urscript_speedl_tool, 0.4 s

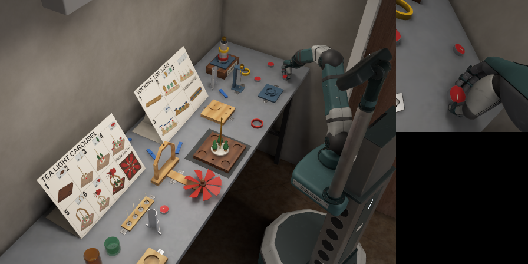R 505 1460 1945, 0 100 1, -13 -1 99, 31, tips 15 25 124, 24 71 125, 6 71 125. Base. Camera 1477, 1 70 72, 100 -1 0

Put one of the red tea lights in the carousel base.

speedl(in_tool([0.022, -0.032, -0.095, -0.07, -0.01, -0.04]), a=5)
rq_move(212)
set_thumb([0.000, 0.000, 0.000])
set_index([0.000, 0.000, 0.000])
set_middle([0.000, 0.000, 0.000])
set_base([0.000, 0.000, 0.000])
